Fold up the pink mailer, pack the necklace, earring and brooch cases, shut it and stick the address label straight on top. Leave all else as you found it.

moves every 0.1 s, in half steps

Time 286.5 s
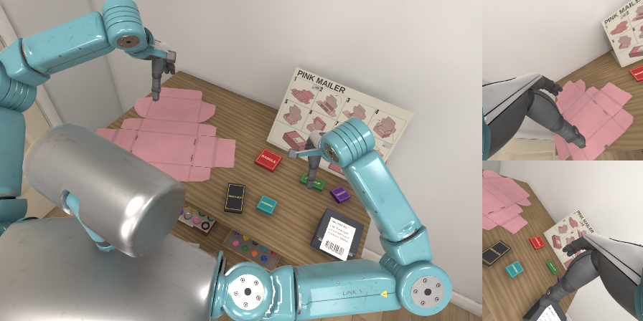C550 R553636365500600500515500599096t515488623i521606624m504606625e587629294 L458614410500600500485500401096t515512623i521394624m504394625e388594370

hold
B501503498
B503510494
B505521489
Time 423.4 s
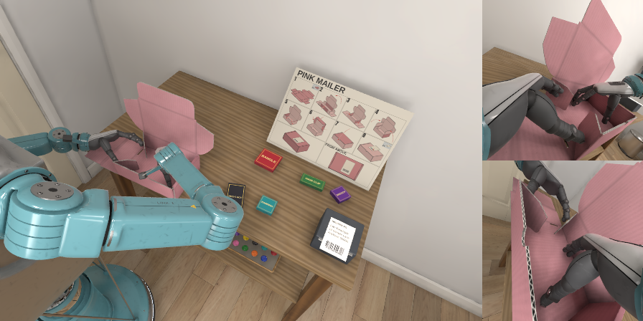C550 R450705408500600504466496594096t515490624i521606624m504604626e498639326 L414697421582533453447512416093t517507624i521400625m504399625e304672386

L413498504496498499500t499478503i500513503m500507501
Rm500498501 L414502479493496496500t499502499i500499499m500500499
L417508457490496491500t499504498i500497498m500504499
Rt502510502 L421514441487494488500t499508498i500495498m500504500
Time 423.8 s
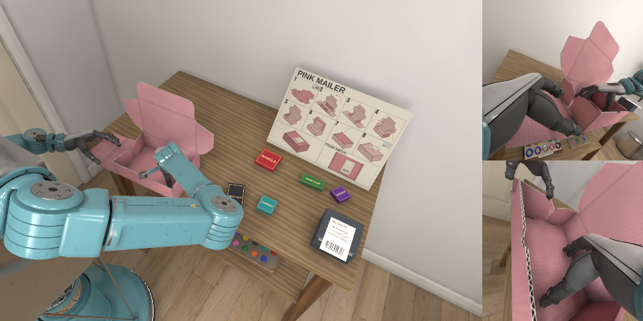C550 R450705408500600503466497594096t515489623i521606624m504605625e498639326 L396697417584528453449510415082t515499626i521403626m504402625e291669375

Rm500499502 L425518434485492487500t500501499i500501499
L430526434484494489500t500497500i500504500m500505501
Rt502509502 L441540437484494489500i500504500m500504500
Rt502508502m500499502 L458542450488494490500t500497500i500504500
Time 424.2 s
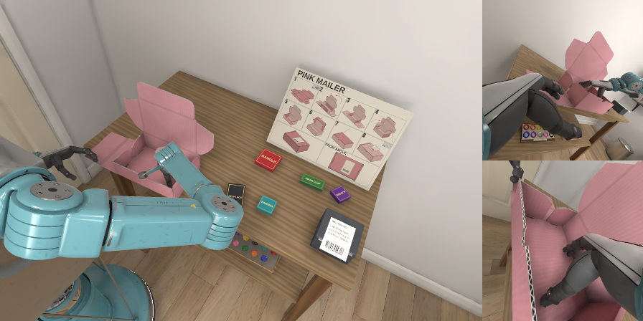C550 R450705408500600503466497594096t515490623i521606624m504605625e498639326 L381702403588516456454505411077t515499625i521406626m504408626e286667354

Rt502506501m500500502 L481524473493498494500t500501500i500501500m500500499
Rt502505501 Lt500490500i500506500m500503499
Rt501503500 L503502503t500499500i500502500m499500500
Rm500501501 Lt500491500i500506500m500504500
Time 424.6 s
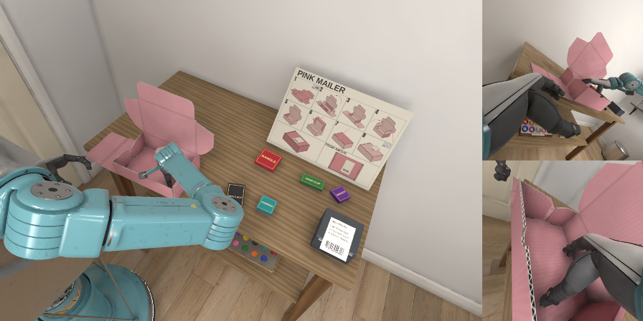C550 R450705408500600504466497594096t515489623i521606624m504605626e498639326 L378704399589512456456504411068t515493625i521411626m504411625e287667349

Lt500503500i500499500m500499501
Lm500499500
Rt502504501m500501501
Rm500502501
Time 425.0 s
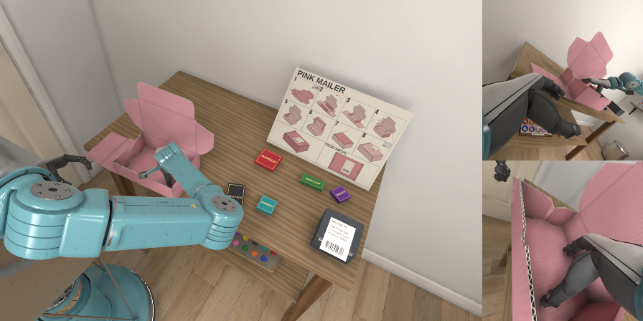C550 R450705408500600503466497594096t515489623i521606624m504605626e498639326 L378704399589513456455504411071t515496625i521410626m504410625e287667349

hold
hold
Rm500503501
hold
hold
Rm500504501
hold
Rm499504501
hold
Rm499505501
hold
hold
hold
Rm500506500
hold
Rt503504501
hold
Rm499506500
hold
Rm499507500
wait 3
L505536506t500500499i500502499m500502500e518512509
L510566509t500499500i500502500e539526518
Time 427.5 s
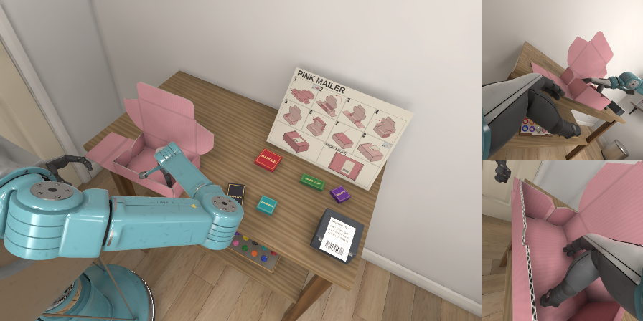C550 R450705408500600503466497594096t515490623i521606624m504606625e498639326 L378707399589513456455504411071t515496625i521410625m504410625e289668350

L524558517t500487500i500509500m500506500e544528521
L538530526t500498500i500502500m500501500e536522525
Rm499508499 L546508528502498501500t500501500i500499500
L544498528506498502500
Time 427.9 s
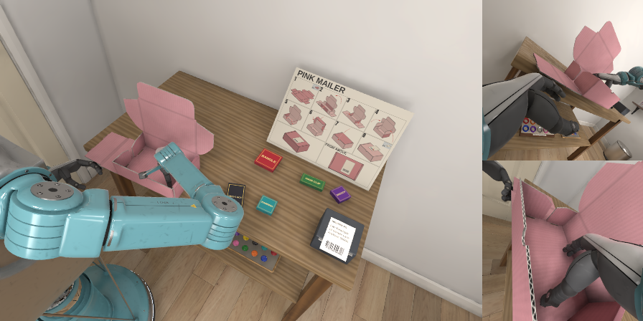C550 R450705408500600503466497594096t515490623i521606624m504606625e498639326 L385715403589512456456505410063t515491625i521414625m504413625e297673355

L529486521516492501500
L513478512530488498500
Rm499505500 L504474507536486498500
Rm499504501 L505474510536490498500
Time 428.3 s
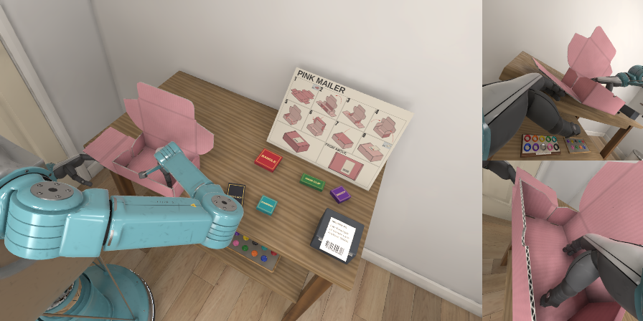C550 R450705408500600502466498594096t515490623i521606624m504609624e498639326 L389711406592519466462522410067t515494625i521412625m504412625e301674351

L508476515537496496500
Rm500503501 L508478521538502492500i501499500
L510480524538508492500
Rm500502501 L512480524537510494500
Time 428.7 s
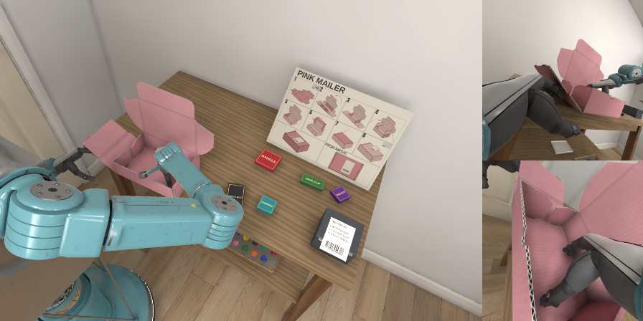C550 R450705408500600503466498594096t515489623i521606624m504608625e498639326 L390706410593523471463547420067t515495625i520414625m504412625e306676352

L512480524537512496500e509506540
L510480524536514498500i502497500e504504545
Rm500501501 L510480524535516502500e499502548
L510480522534518506500i501496499
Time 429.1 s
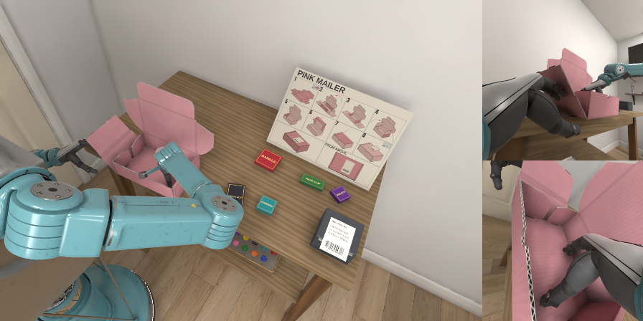C550 R450705408500600503466498594096t515489622i521606624m504608625e498639326 L392702414590530469457566439067t515495625i521414626m504412625e307677361

L510480522533520510500
L510480522531522509500
Rm499500501 L510480522531522509500i500496500
L508480521533520510500
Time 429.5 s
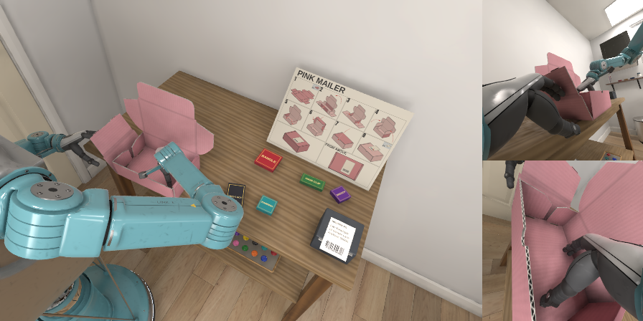C550 R450705408500600503466498594096t515489622i521606624m504608625e498639326 L394698418583544465445575463067t515495625i521412625m504412625e306676372

L508478521533520510500
Rm500500501 L511480520533520510500
Rm500499502 L513480520533520508500
L515478521533520508500
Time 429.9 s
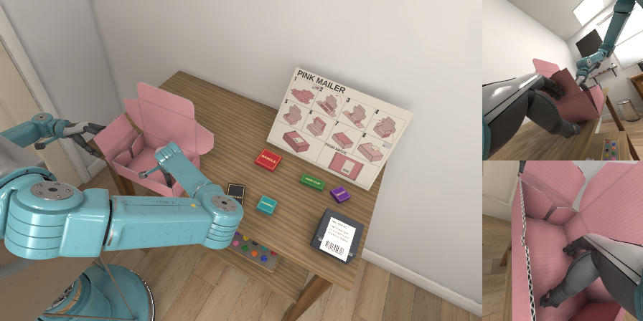C550 R450705408500600503466498594096t515489622i521606624m504608625e498639326 L395694422574557466437577491068t515495625i521411625m504412625e306674382

L521472521533518508500
L529470521533516508500i500498500
Rm500498501 L535468523535514508500i500499501
L537468521535514508500
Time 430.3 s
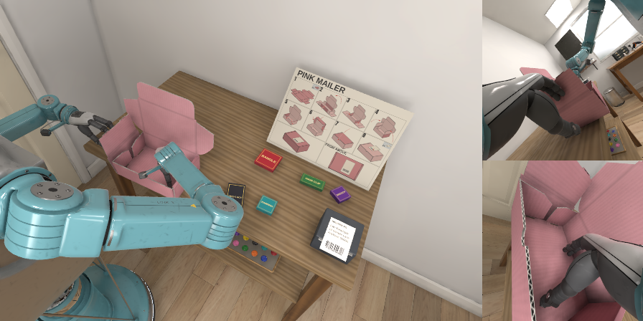C550 R450705408500600503466497594096t515489622i521606624m504608625e498639326 L400687426567569473433572519068t515495625i521411625m504412625e309671393

L536468521535514508500
L537470517536514506500
L543482510534510506500
Rm500497502 L549494502532502505500
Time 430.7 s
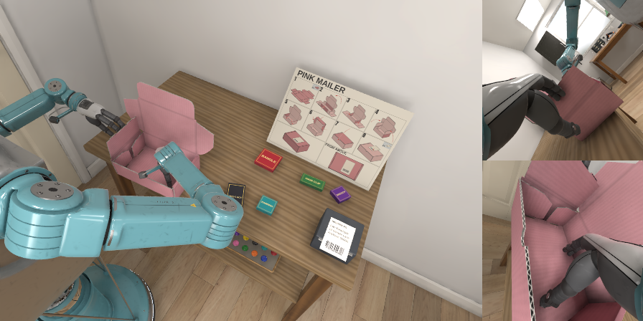C550 R450705408500600503466498594096t515489622i521606624m504608625e498639326 L407682430561578487432560542068t515495625i521411626m504412625e314667401

L552504494532498505500i499500499
L552512492533494508500t500499499i499499499
L547518495535490510500t500499500m500501500
Rm500496502 L541520495536488513500t500491500i500503500m500504500
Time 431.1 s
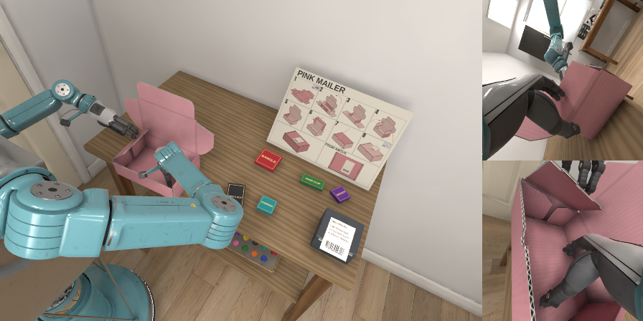C550 R450705408500600503466497594096t515489622i521606624m504607625e498639326 L417683429557582508428544553067t515494624i521412625m504412625e317668402

L533524495536488513500t501484499i500509500m500507499
L528528496534486512500t501479498i500513500m500509499
L522534496533484514500t501478496i500516499m500509499
Rt503504501m500496503 L515538498533482514500t499507501i500501500m500500501
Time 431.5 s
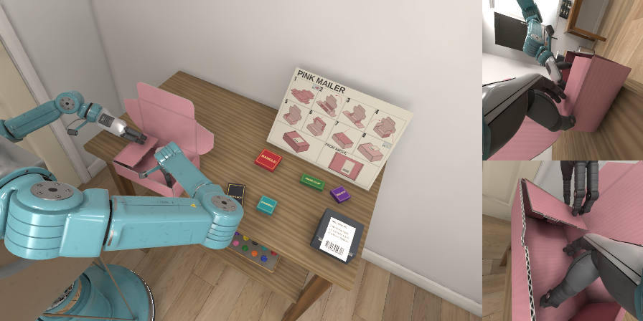C550 R450705408500600503466497594096t515489622i521606624m504607625e498639326 L423688428547581534419524554038t516475623i521422625m504421624e320669399

Rm500495503 L510540501533482514500t499514501i501497500
L506540500530484511500t500516502i501493501
L503526503519488508500t500507500i501496500
L499514504t500501500
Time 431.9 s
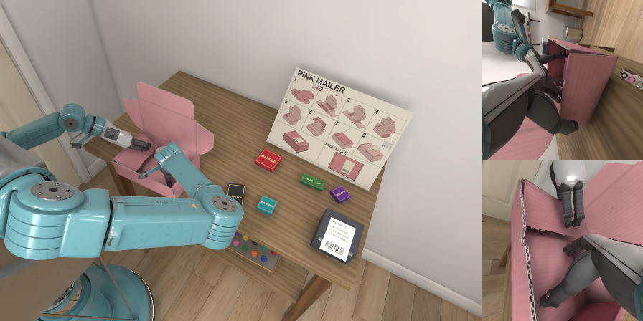C550 R450705408500600503466497594096t516488622i521606624m504607626e498639326 L424694428536575555413508548056t515489625i521417626m504419625e321673392

Rt504504501m500495502
Li501501500
L501506504
Li501502501
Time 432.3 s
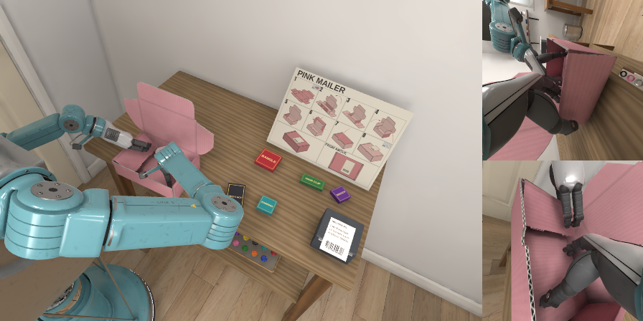C550 R450705408500600503466497594096t516488622i521606624m504607626e498639326 L424694429536575556412507547055t515488624i521417625m504419625e321673392

hold
Rm500495501 Li500502500
Li500502500
hold
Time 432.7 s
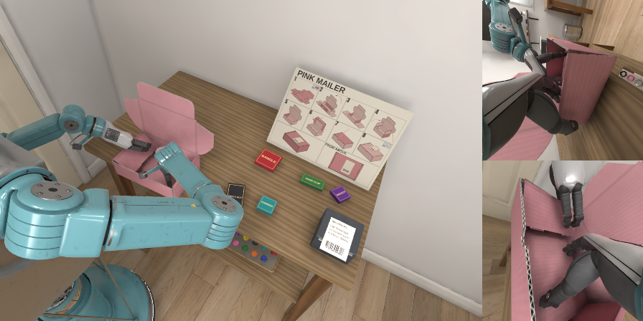C550 R450705408500600503466497594096t516488622i521606624m504607625e498639326 L424695428536575555412507547054t515488624i521418625m504419625e321673392

Rm500494502
Li501502500
hold
Li500503500
hold
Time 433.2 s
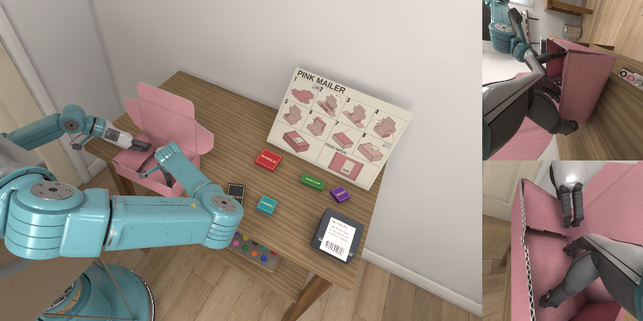C550 R450705408500600503465497594096t516488622i521606624m504607625e498639326 L424695428536575555412507547054t515488624i521419626m504419625e321673392

hold
hold
hold
Rm500493503
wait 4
Li501503499
